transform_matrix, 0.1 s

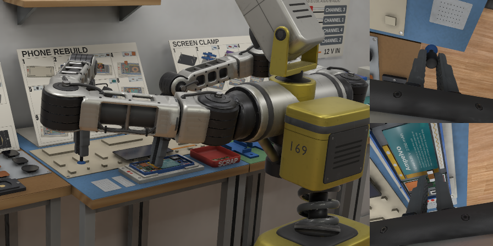R 391 97 36, 2 21 -98, -100 5 -1, 13. L 422 307 94, 0 0 -100, -100 4 0, 16. Base. Camera -825 1048 602, 73 -62 -28, -64 -77 6
right matrix: -0.043 -0.999 0.016 0.391 -0.977 0.046 0.208 0.097 -0.208 -0.006 -0.978 0.036; gripper: 0.013
left matrix: -0.044 -0.999 0.004 0.422 -0.999 0.044 -0.002 0.307 0.002 -0.004 -1.000 0.094; gripper: 0.016
base: 0.000 0.000 0.000

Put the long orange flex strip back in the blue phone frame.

right matrix: -0.043 -0.999 0.016 0.402 -0.977 0.045 0.208 0.076 -0.208 -0.006 -0.978 0.052
left gripper: 0.000
